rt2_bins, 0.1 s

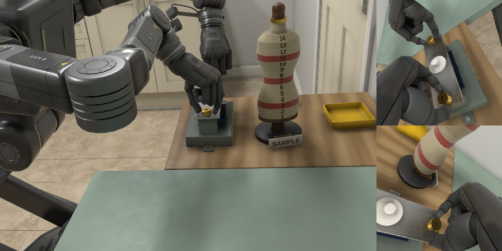R 472 -86 97, 0 0 -100, 97 -24 0, 13, tips 15 27 124, 15 67 126, 6 44 72, -10 40 65, -21 39 59. L 475 70 97, 0 0 -100, -11 99 0, 13, tips 15 -27 124, 15 -67 125, 6 -43 74, -10 -40 66, -21 -39 60. Base. Camera 560 -923 518, -14 87 -48, 99 10 -10

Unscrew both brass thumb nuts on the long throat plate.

0 128 128 128 129 128 125 236 128 128 128 129 127 128 128 128 128 128 128 128 128 128 128 128 128 129 128 128 123 234 128 128 128 128 128 128 128 128 128 128 128 128 128 128 128 128 128 128
